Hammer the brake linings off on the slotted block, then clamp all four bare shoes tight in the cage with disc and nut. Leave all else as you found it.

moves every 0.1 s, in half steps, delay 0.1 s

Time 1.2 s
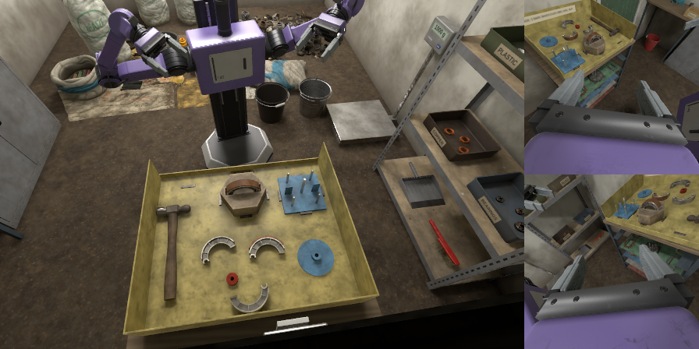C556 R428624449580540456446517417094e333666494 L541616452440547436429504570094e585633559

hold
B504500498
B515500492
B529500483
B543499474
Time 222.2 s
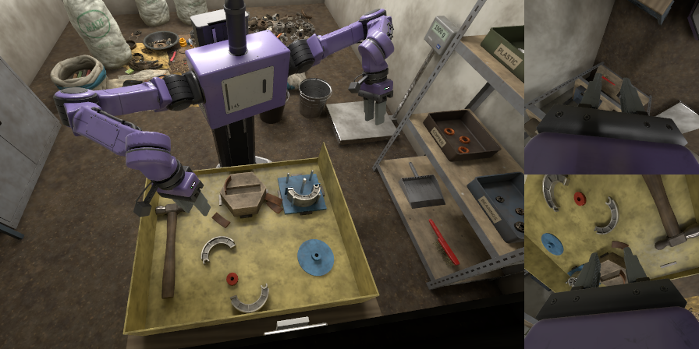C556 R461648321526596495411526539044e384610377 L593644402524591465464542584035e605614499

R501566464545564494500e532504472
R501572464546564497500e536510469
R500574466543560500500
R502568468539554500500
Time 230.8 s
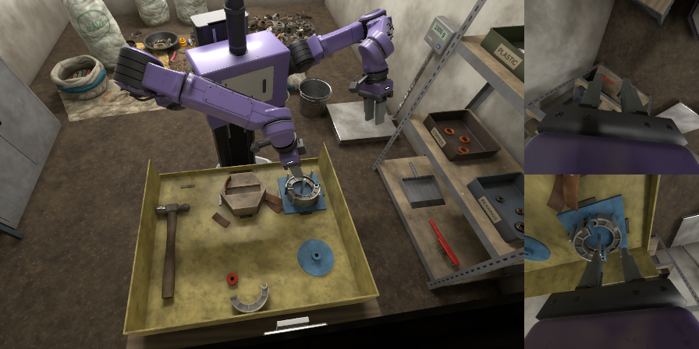C556 R529658361533594502501497600036e432583379 L593644402524591465464542584035e605614499

R460514377501576513500e527492513
R458516376499578513500
R458516376498578510500
R458516376497580507506
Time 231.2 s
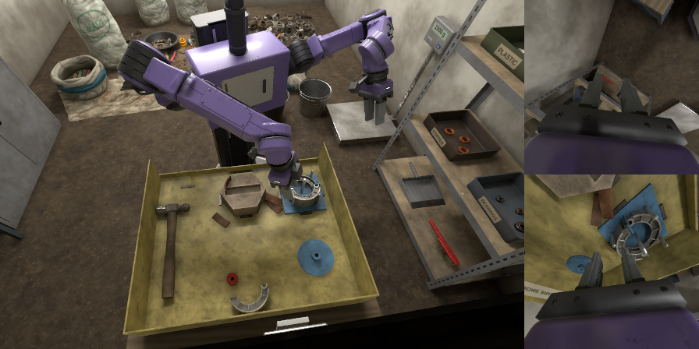C556 R521660339524597491545497589036e437582381 L593644402524591465464542584035e605614499

R458518376494580504500
R458518376492580503500
R458518376489578502500
R460518377487578499500
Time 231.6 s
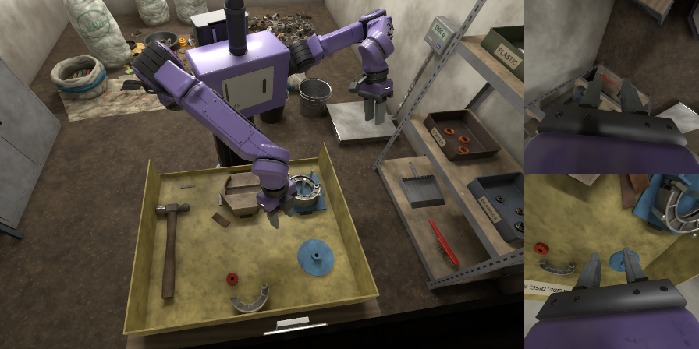C556 R514663318514597479581501558042e446585380 L593644402524591465464542584035e605614499

R460516377484578496500
R459516379485576494500
R464514389483568493500
R469514409485556494500
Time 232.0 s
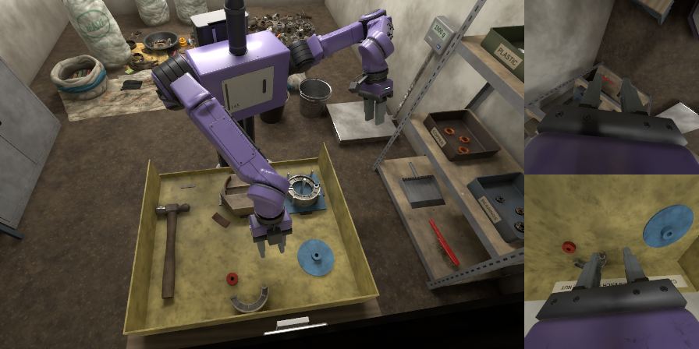C556 R507666297503595468599502515042e455593377 L593644402524591465464542584035e605614499

R482508441489536496500
hold
R498502493
hold
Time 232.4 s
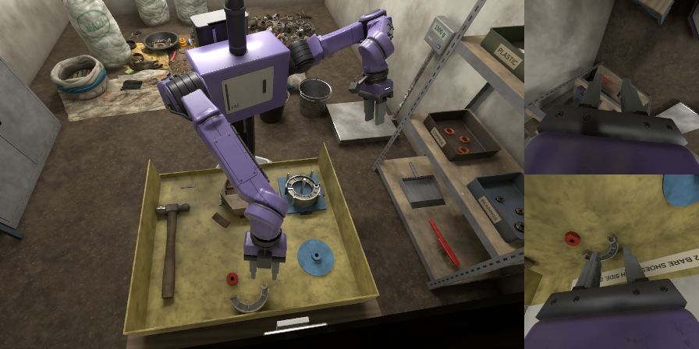C556 R504667287498593463600500494042e458597375 L593644402524591465464542584035e605614499

hold
hold
hold
R501516492
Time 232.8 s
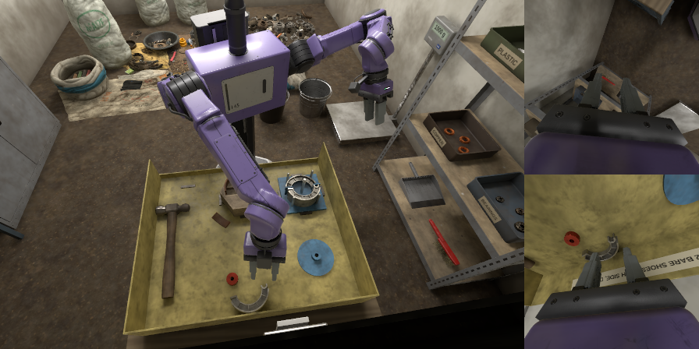C556 R503667287498593462600500494042e458597375 L593644402524591465464542584035e605614499

R502534484
R501554475
R500564472
R500566472
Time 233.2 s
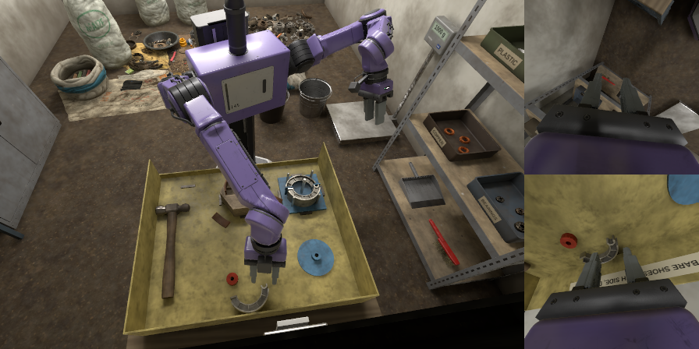C556 R504673284498593463600500494042e459603372 L593644402524591465464542584035e605614499

R499560476500502500500
R501546481
R501532487
R500518494
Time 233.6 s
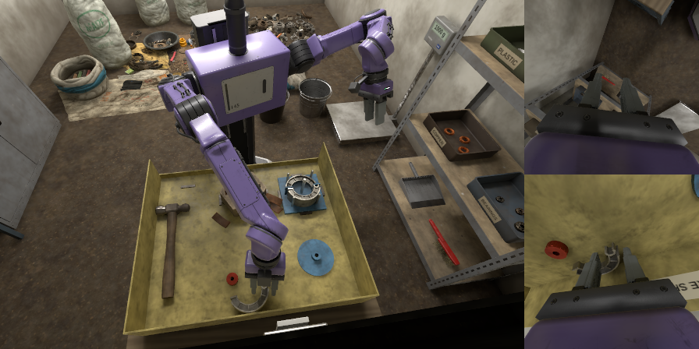C556 R504683280498593463600500493042e461611368 L593644402524591465464542584035e605614499

R499508497
hold
R500498500500500500460
hold
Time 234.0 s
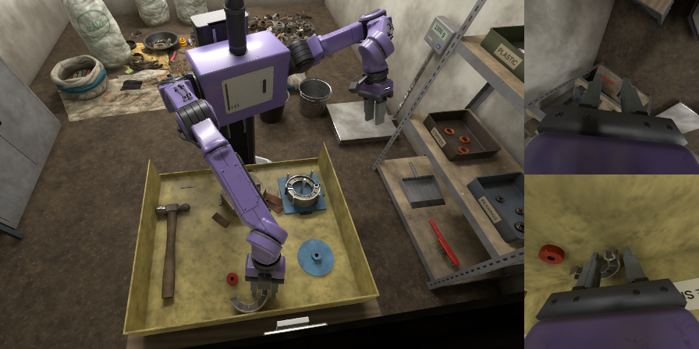C556 R504685280498593463600500493042e461612368 L593644402524591465464542584035e605614499

R500500500
hold
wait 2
R500478504
R501454509500498500500e489474502
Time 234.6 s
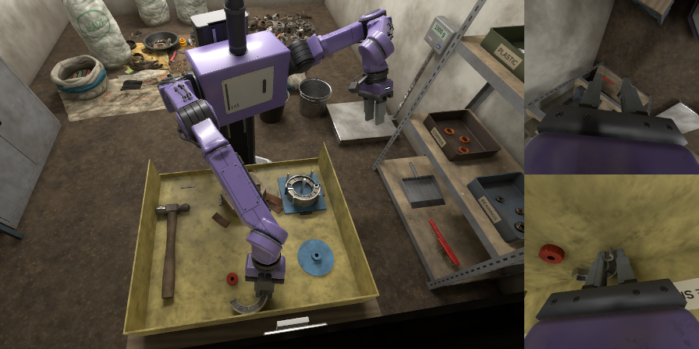C556 R504684280498593463600500493022e461612368 L593644402524591465464542584035e605614499

R501424515501494503500
R503408525503488503500
R508406540507470509500
R513416554514452514500
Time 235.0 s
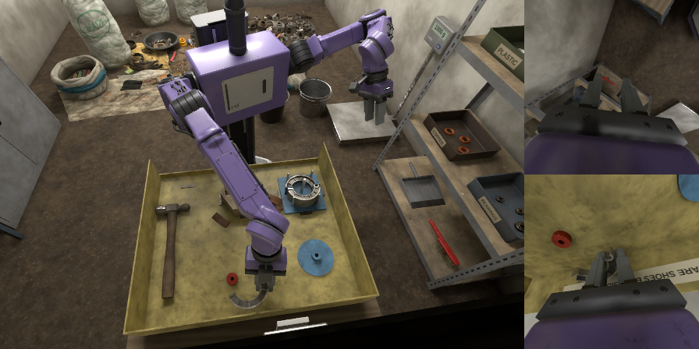C556 R504670283499593464600502501022e458604371 L593644402524591465464542584035e605614499

R517434567517438517500
R517448571519430518500
R517460571519426518500
R517464573519426516500
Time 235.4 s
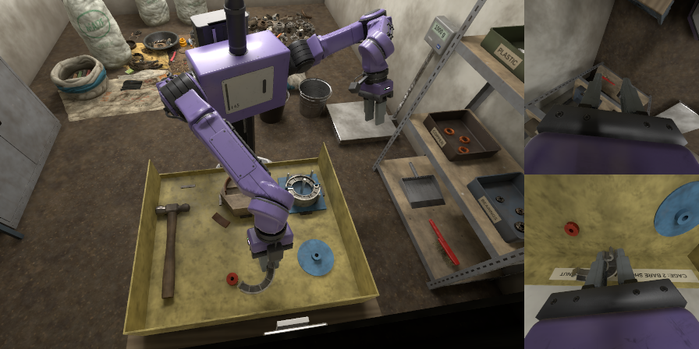C556 R507660295501596474591510540022e454596374 L593644402524591465464542584035e605614499

R519466572520426514500
R519468572518424514500
R519472572519422512500
R517474573518422509500
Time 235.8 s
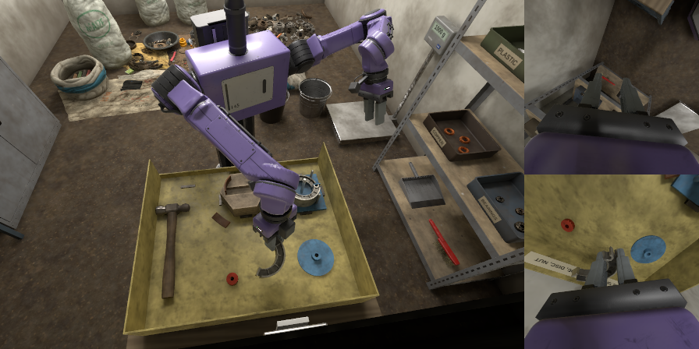C556 R511654308502599485563510577022e451593375 L593644402524591465464542584035e605614499

R517476573517424505500
R517480571518424503500e476496495
R519484572517424500500
R519488572518422498500
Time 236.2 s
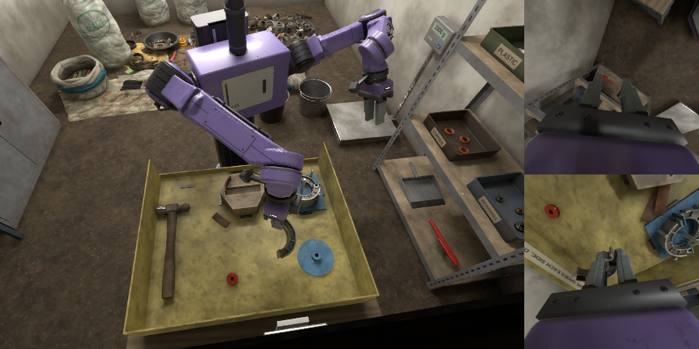C556 R514650320504600497522502598022e447591375 L593644402524591465464542584035e605614499

R519492572517424496500
R517494571516424493500
R517498571514424491500
R517500571515424489500
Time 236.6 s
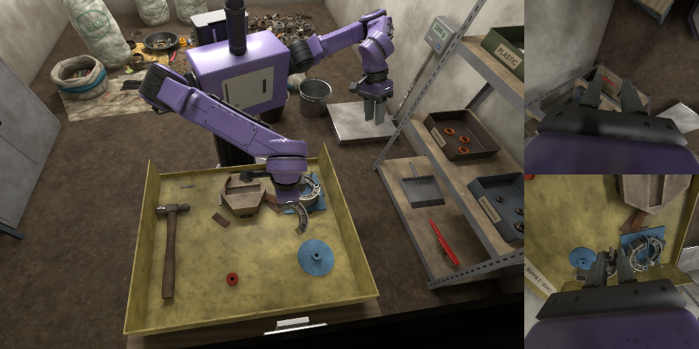C556 R517649333506599509475493597022e444592373 L593644402524591465464542584035e605614499

R517504571516424487500
R517506571515426484500e486520480
R518508569514426482500e485524479
R518512569514426480500e487526478
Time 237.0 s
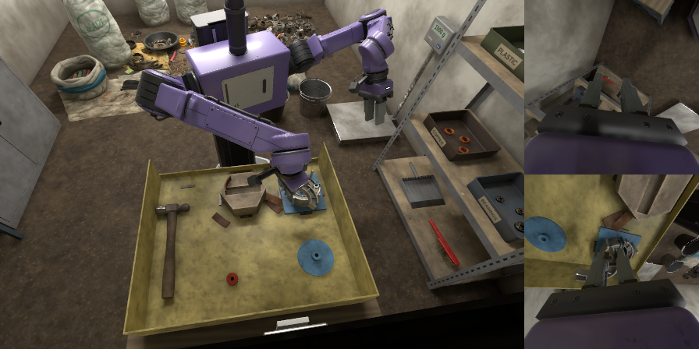C556 R521650345508598521434489575022e441595371 L593644402524591465464542584035e605614499

R517512571513426477500e491526479
R517516571513428477500e493530478
R516528564512436479500
R514542553512448481500
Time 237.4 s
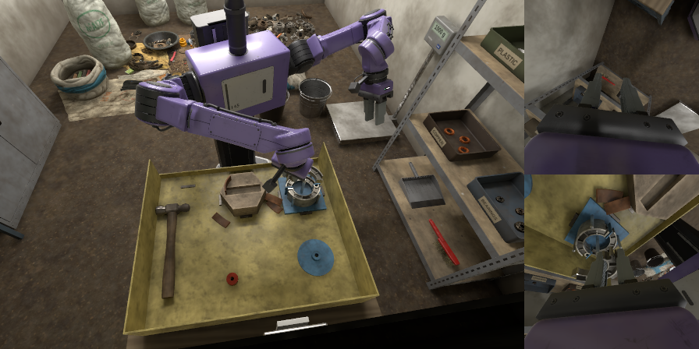C556 R524653357509594532408495539022e440599367 L593644402524591465464542584035e605614499

R508550533507466488500
R504548517503482493500
R500532506
hold
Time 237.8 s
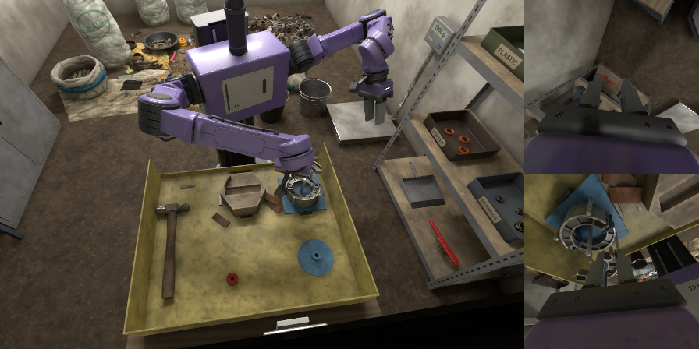C556 R525661361509593536403500523022e440604364 L593644402524591465464542584035e605614499

hold
hold
hold
R498506499501506498500
R498516499499512497500
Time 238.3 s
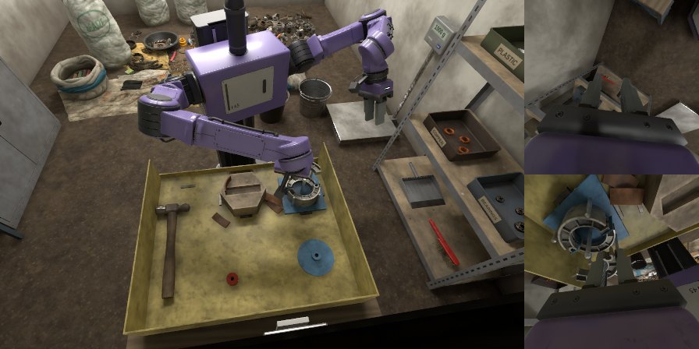C556 R525662362509593536403500524022e439604364 L593644402524591465464542584035e605614499

R496530499499514497500
R496542499498512499500
R498552499
R500554500
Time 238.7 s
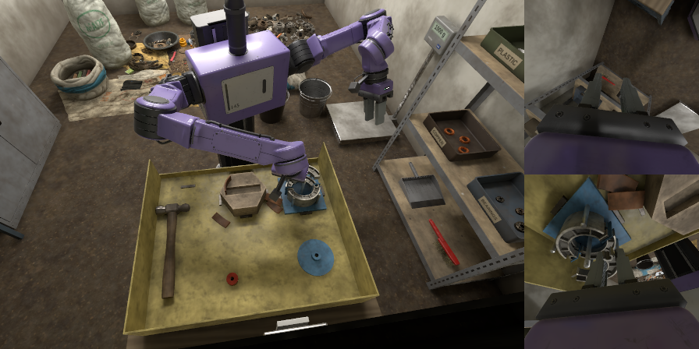C556 R524669361512593534405501531022e437606363 L593644402524591465464542584035e605614499

R500546500
R499536502
R497538501501500503500
hold
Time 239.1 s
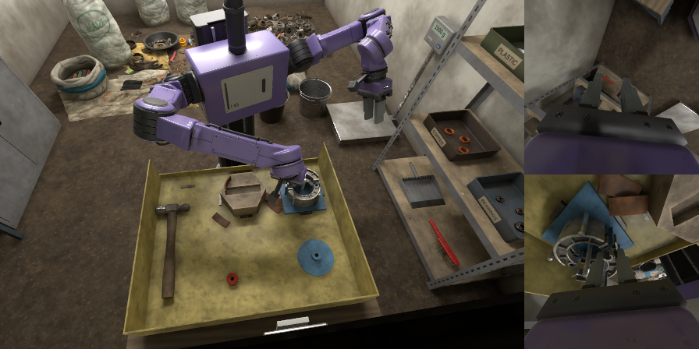C556 R525671361515593532405504532022e437607362 L593643403524590465464542583035e605614499

hold
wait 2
R497518501
R497498501
R497474501
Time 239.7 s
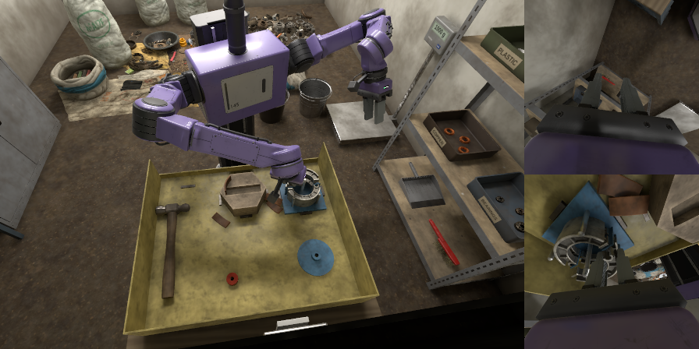C556 R525671361515593533405504532022e437606363 L593644403524591465464542583035e605614499

R499450502e502484507
R499428502
R496424499
R484432481
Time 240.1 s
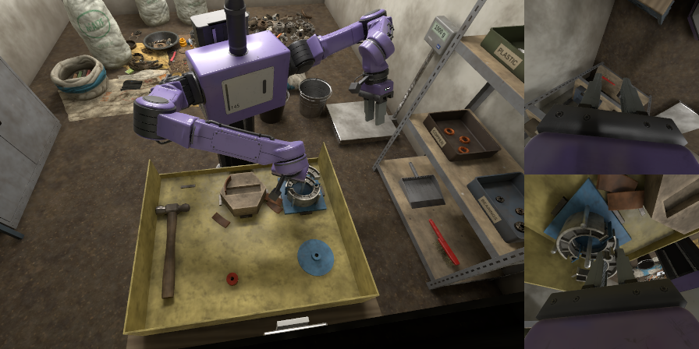C556 R524663362512593534405501532022e437603364 L593643402524591465464542584035e605614499

R468442460
R447458432
R431470413
R421490400
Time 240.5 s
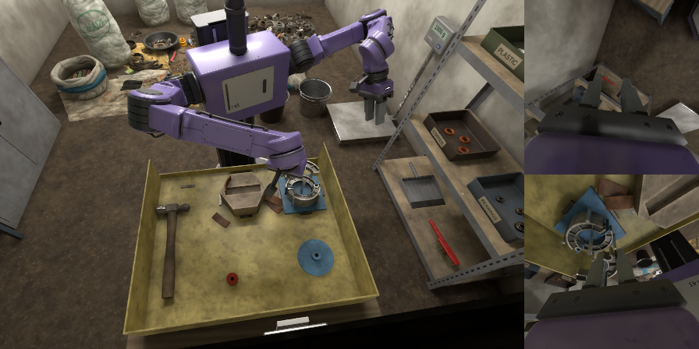C556 R518653354513593534405501532022e432601365 L593644402524591465464542584035e605614499

R420508398e461528485
R421530400
R424546404
R426562409
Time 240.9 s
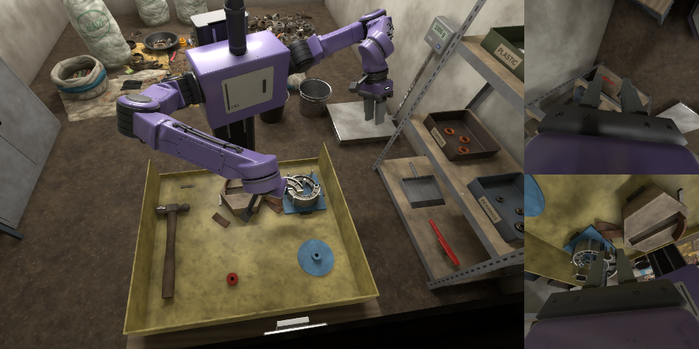C556 R504655336513593534405501532022e426606362 L593644402524591465464542584035e605614499

R431572413500502500500
R437578420
R444578429
R459570450
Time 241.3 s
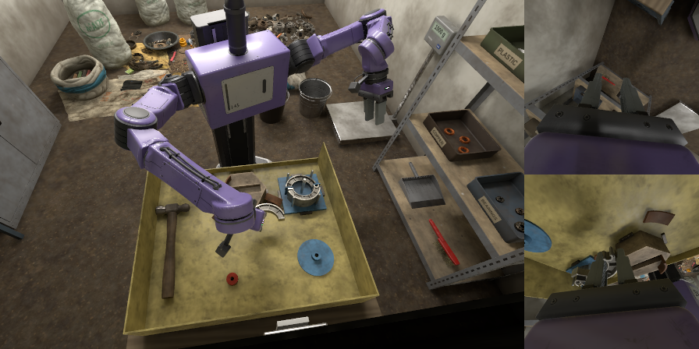C556 R492668321513593535405501532022e424614359 L593644402524591465464542584035e605614499

R475560471
R490552487
R497548497
R500544500
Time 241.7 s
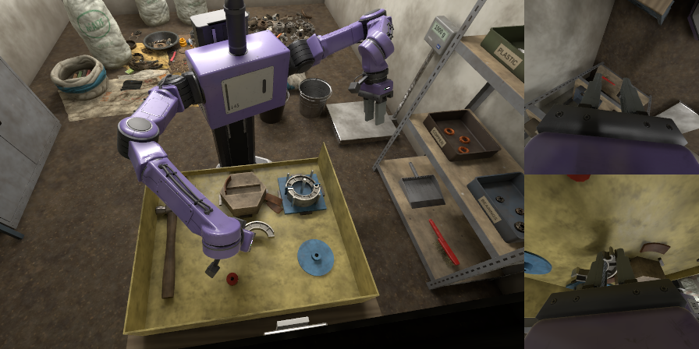C556 R488678316513593535405501532022e424619358 L593644402524591465464542584035e605614499

R502538501
R500524500
hold
hold
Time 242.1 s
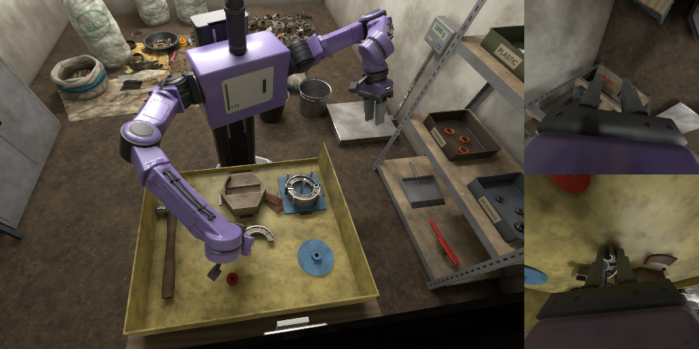C556 R488684316513593534405501532022e424621357 L593644402524591465464542584035e605614499

hold
R500500500500500500521
hold
hold
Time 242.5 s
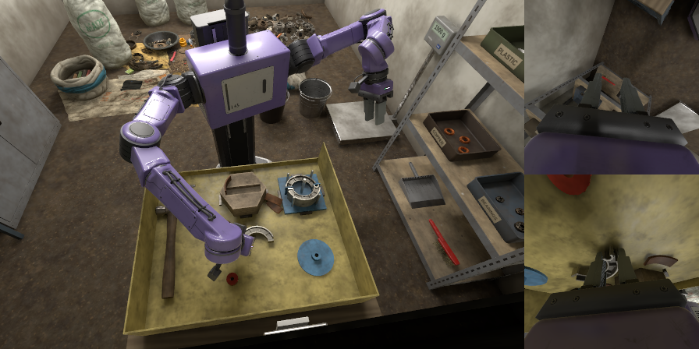C556 R488684316513593534405501532043e424621357 L593644402524591465464542584035e605614499

hold
R500498500
R498482495e500500500
R496464488e504496501
R494446483498502499500
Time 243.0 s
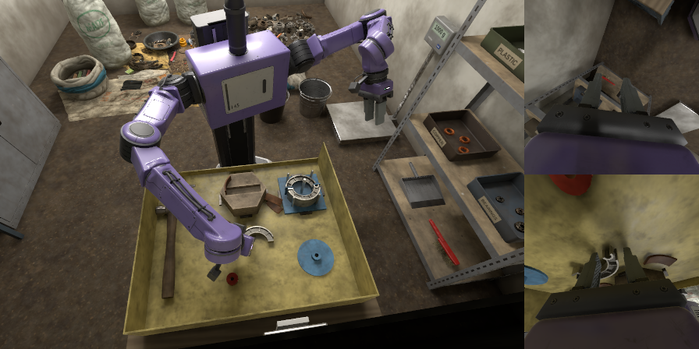C556 R488682315513593534405501532043e424620357 L593644402524591465464542584035e605614499

R493438480497506501500
R495442490497524503500
R501456503497542503500
R505472515497560503500
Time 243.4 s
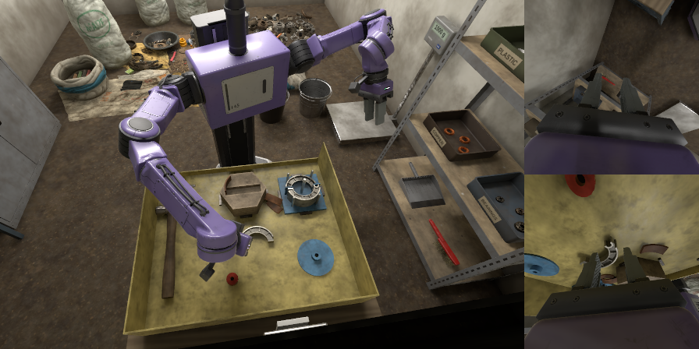C556 R487672313516594531410501543043e422616359 L593644402524591465464542584035e605614499

R508482523497568503500
R510486525497572501500
R511488528498572499500e443474521
R511488528501572498500e446478522
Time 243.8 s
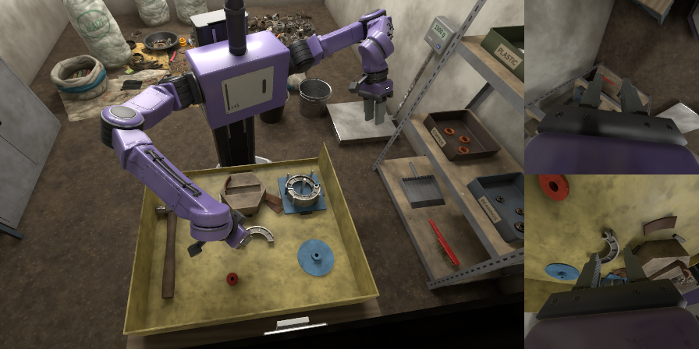C556 R489670317525595520436501577043e413610362 L593644402524591465464542584035e605614499

R509490527501570496500e451480522
R510490525504568495500
R508490523505562493500
R506492517505548493500
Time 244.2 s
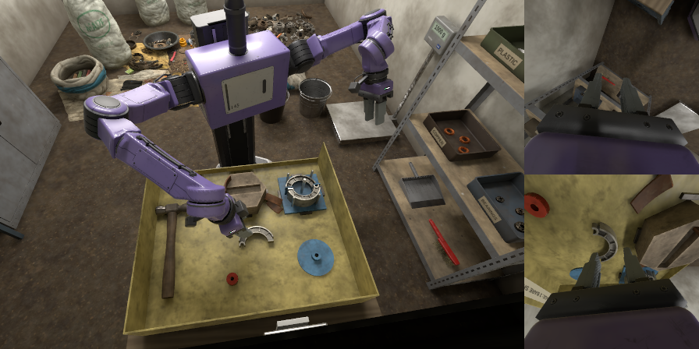C556 R490668322534594509472501596043e405606366 L593644402524591465464542584035e605614499

R505494510504532495500
hold
hold
hold
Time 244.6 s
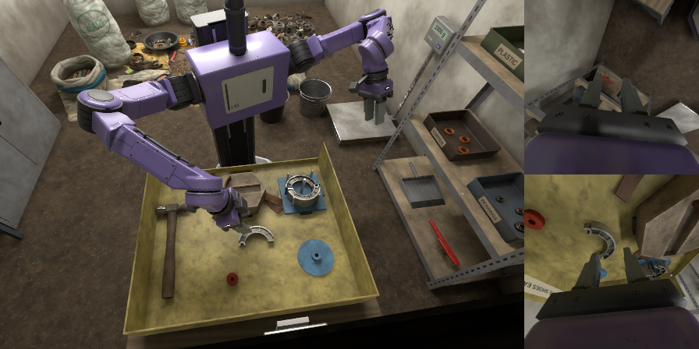C556 R491667323537593505486500599043e403605368 L593644402524591465464542584035e605614499

R500500500500500500500
hold
R500502500
R504516500
R511534498
R520552499
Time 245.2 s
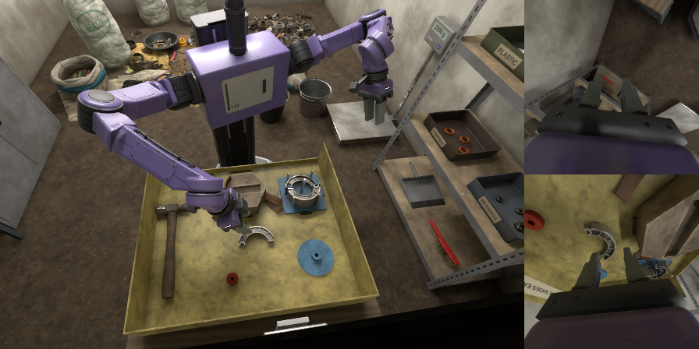C556 R492669323537593505486500599043e403605367 L593644402524591465464542584035e605614499

R524562499
R523564501
R523558502
R518546503498500499500
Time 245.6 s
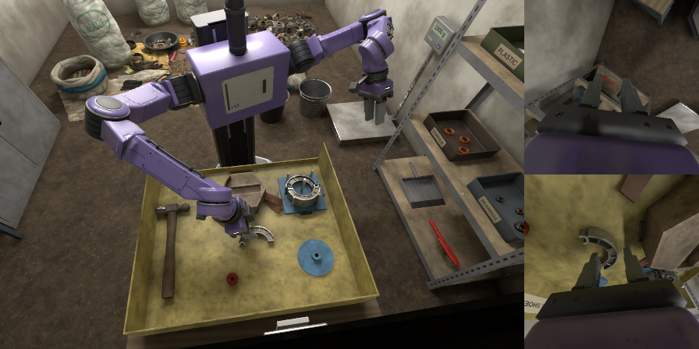C556 R496680323537593506486499599043e408608364 L593644402524591465464542584035e605614499

R512532502e510514491
R506518502e502510494
Re499506497
hold
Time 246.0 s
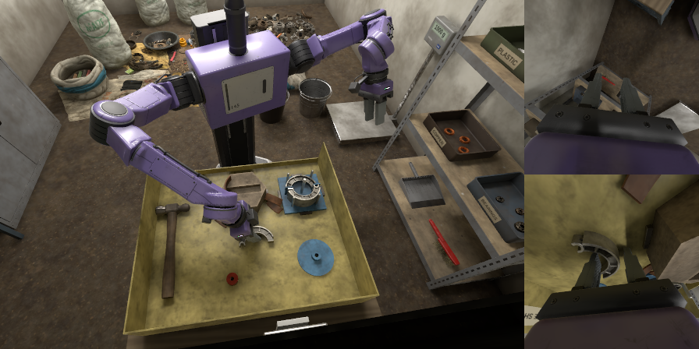C556 R497684323537593505486500599043e409610363 L593644402524591465464542584035e605614499

R500500500500500500460
R500500500500500500460
R500500500500500500472
hold
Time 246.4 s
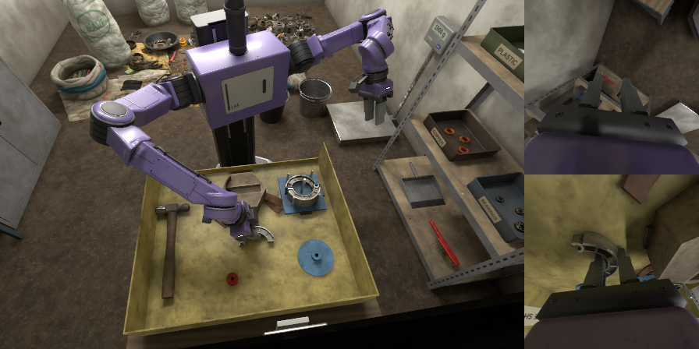C556 R497685323537593505486500599026e409610363 L593644402524591465464542584035e605614499

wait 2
R496476499
R494452500
R493420502
R496402509
R513394528
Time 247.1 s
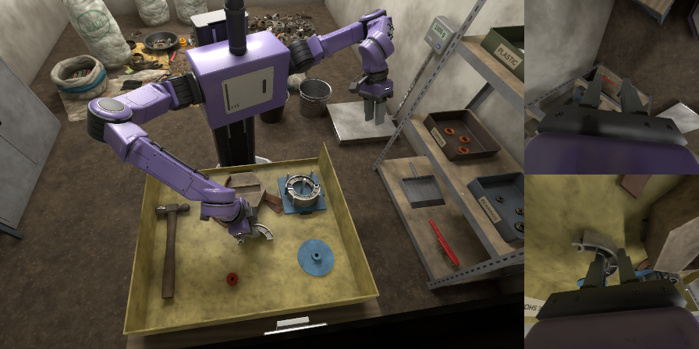C556 R497676323537593505486500599026e407606366 L593644402524591465464542584035e605614499

R534398550e507458522
R554408570
R567420582
R574432591
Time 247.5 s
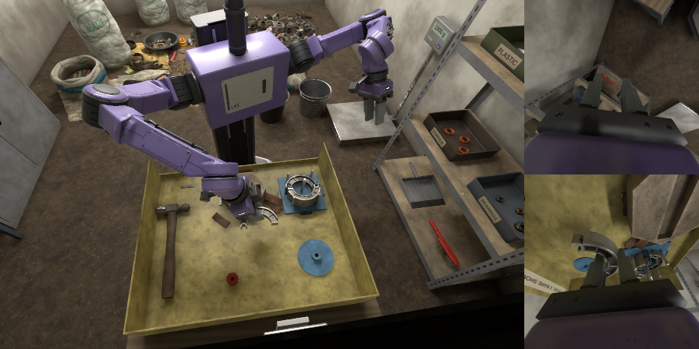C556 R503658332537593505486500599026e410598370 L593644402524591465464542584035e605614499

R578444597
R581462600e550460520
R583480601e555466517
R584500604e563472516
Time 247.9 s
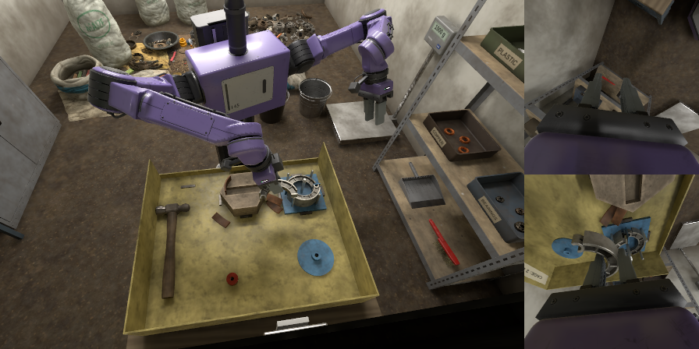C556 R516649348537593505486500599026e419590373 L593644402524591465464542584035e605614499

R583518601
R571540588
R559554570
R535560544
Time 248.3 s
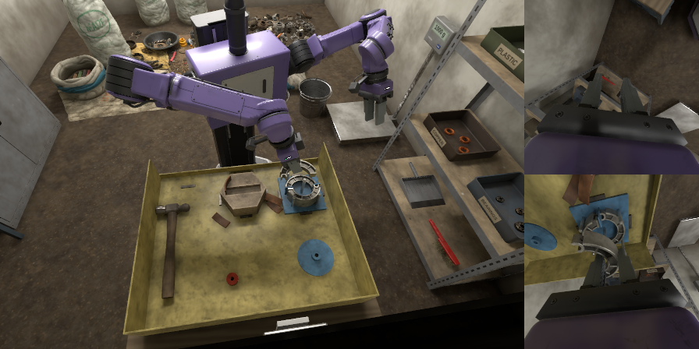C556 R530653365537593505486500599026e430586376 L593644402524591465464542584035e605614499

R517554522
R504536506
hold
hold
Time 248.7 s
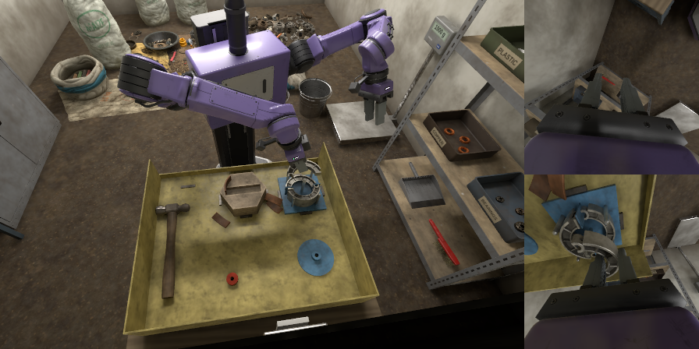C556 R534662369537593505486500599026e434587376 L593644402524591465464542584035e605614499

hold
hold
R498510499500496500500
R498522499502494501500
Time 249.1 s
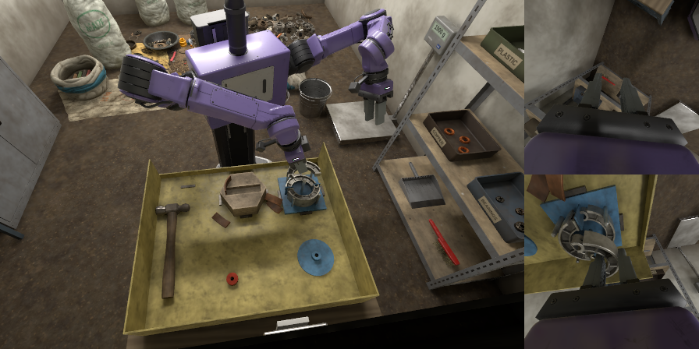C556 R534662369537593505486500599026e434587375 L593644402524591465464542584035e605614499

R500536500
R501544498
R500550500
R500550500e511518487
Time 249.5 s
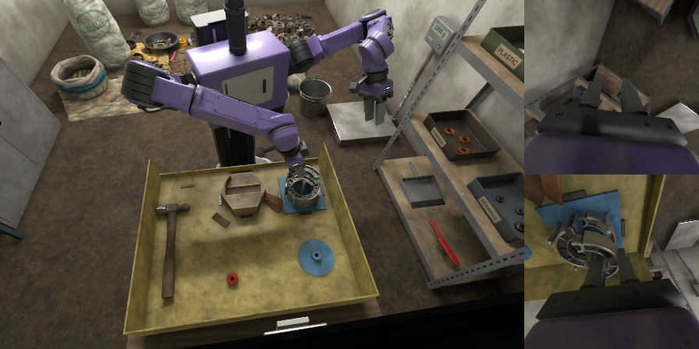C556 R534670369537593507484499599026e435590373 L593644402524591465464542584035e605614499

R500540500
R498530499
R498516499
hold
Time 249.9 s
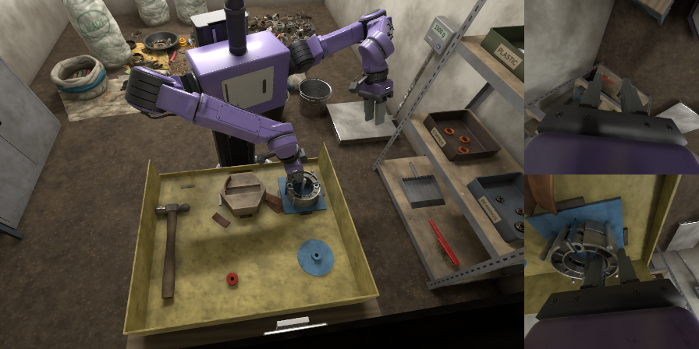C556 R534676369537593507484499599026e437592372 L593644402524591465464542584035e605614499

hold
R499500502
hold
R500500500499500502510
hold
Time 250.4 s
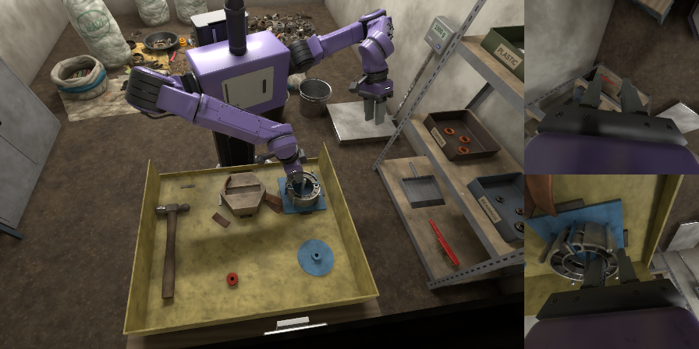C556 R534676369536593506484500599036e437592372 L593644402524591465464542584035e605614499

hold
hold
R499498502
R494482500
R486462499
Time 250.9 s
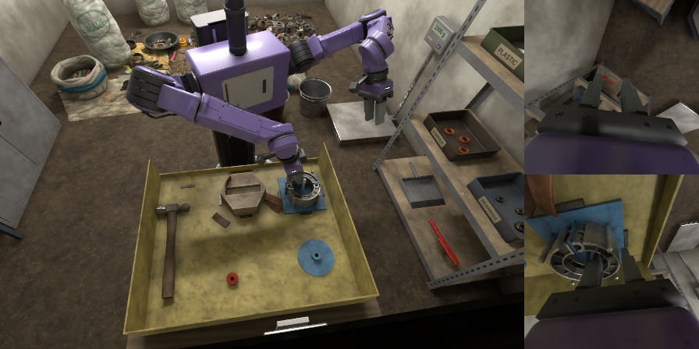C556 R534676369536593506484500599036e437591372 L593644402524591465464542584035e605614499

R484442498
R485428494
R491412484500506500500
R499404465500516500500
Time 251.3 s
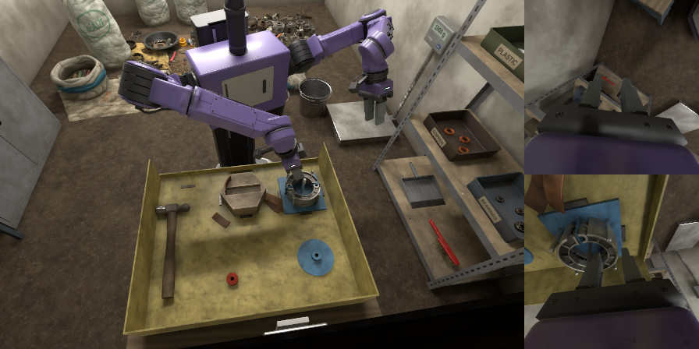C556 R531666368536593506484500599036e431588375 L593644402524591465464542584035e605614499

R505416431499534502500e502480518
R509438399499550504500e520486514
R510464375499560504500
R512482365497564501508
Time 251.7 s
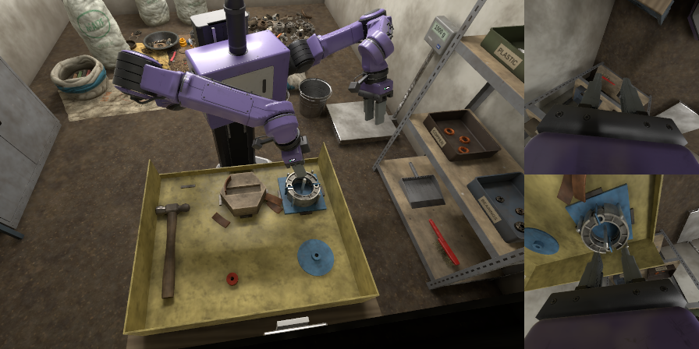C556 R532652356536593498505500600036e433585377 L593643402524591465464542584035e605614499

R512504365496566499500
R511524367497566497500
R509544373496562494500
R509558377494558493500
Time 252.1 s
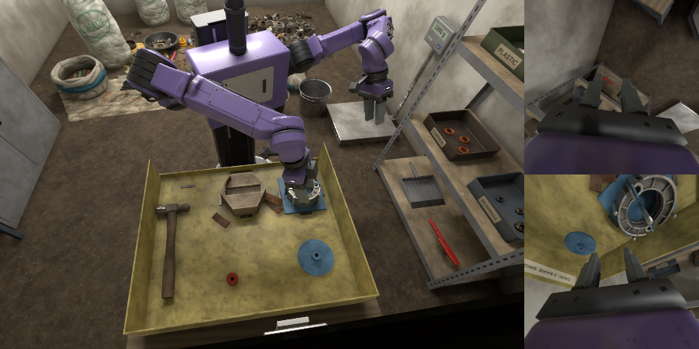C556 R534653333532593484543500590044e443587377 L593644402524591465464542584035e605614499

R508566387494554493500e554542482
R508566402495548492500
R504552429496536494500
R503536454496522494500
